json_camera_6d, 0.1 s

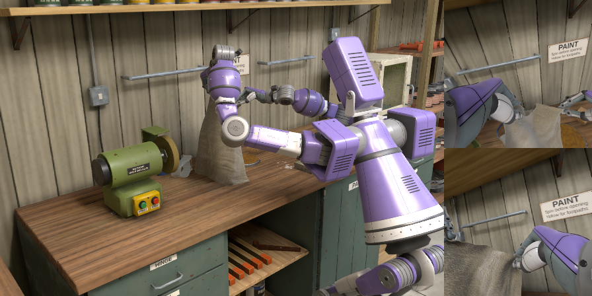R 59 -193 1843, -83 56 -1, -46 -67 58, 0, tips 15 43 124, 21 53 126, 4 49 126, -12 47 122. L -23 -234 1703, 20 73 65, 73 33 -60, 0, tips 13 -46 123, 22 -51 126, 2 -49 126, -13 -48 122. Camera 1582, -3 -95 -31
{"right": {"position": [0.059, -0.193, 1.843], "rotation": [-0.324, -0.487, -0.811, -0.460, -0.668, 0.585], "gripper": 0.000, "thumb": [0.015, 0.043, 0.124], "index": [0.021, 0.053, 0.126], "middle": [0.004, 0.049, 0.126], "ring": [-0.012, 0.047, 0.122]}, "left": {"position": [-0.023, -0.234, 1.703], "rotation": [0.650, -0.599, 0.468, 0.732, 0.329, -0.596], "gripper": 0.000, "thumb": [0.013, -0.046, 0.123], "index": [0.022, -0.051, 0.126], "middle": [0.002, -0.049, 0.126], "ring": [-0.013, -0.048, 0.122]}}

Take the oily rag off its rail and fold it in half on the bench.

{"right": {"position": [0.035, -0.219, 1.832], "rotation": [-0.299, -0.417, -0.858, -0.487, -0.707, 0.513], "gripper": 0.000, "thumb": [0.021, 0.082, 0.101], "index": [0.019, 0.027, 0.113], "middle": [0.005, 0.036, 0.118], "ring": [-0.012, 0.048, 0.122]}, "left": {"position": [-0.061, -0.227, 1.685], "rotation": [0.632, -0.624, 0.460, 0.742, 0.313, -0.593], "gripper": 0.000, "thumb": [0.021, -0.082, 0.101], "index": [0.018, -0.025, 0.112], "middle": [0.005, -0.036, 0.118], "ring": [-0.013, -0.048, 0.122]}}
